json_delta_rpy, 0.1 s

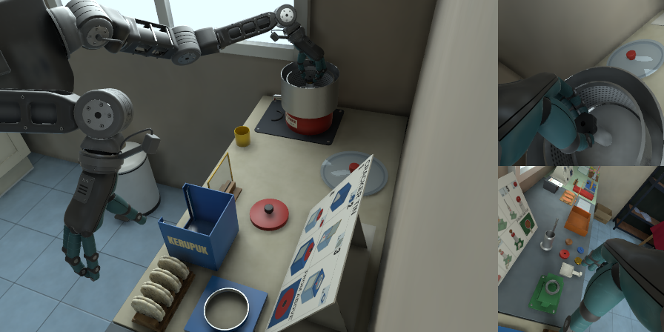R 629 29 395, 5 11 -99, 35 -93 -8, 96, tips 15 -12 123, 21 106 124, 4 106 125, -13 107 122. L 208 881 200, 0 0 -100, -92 -40 0, 29, tips 16 -24 124, 24 -68 126, 6 -67 125, -10 -43 56. Camera 1111 -12 920, -62 41 -67, 60 79 -7

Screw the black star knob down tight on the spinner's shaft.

{"left": {"position": {"x": -0.6, "y": -0.5, "z": -1.0}, "rotation": {"roll": -0.3, "pitch": -0.4, "yaw": 8.5}, "grip": 0.29, "thumb": {"thumb_x": -0.1, "thumb_y": 4.2, "thumb_z": 1.0}, "index": {"index_x": 0.0, "index_y": -3.9, "index_z": 1.0}, "middle": {"middle_x": 0.0, "middle_y": -2.0, "middle_z": 1.0}}}
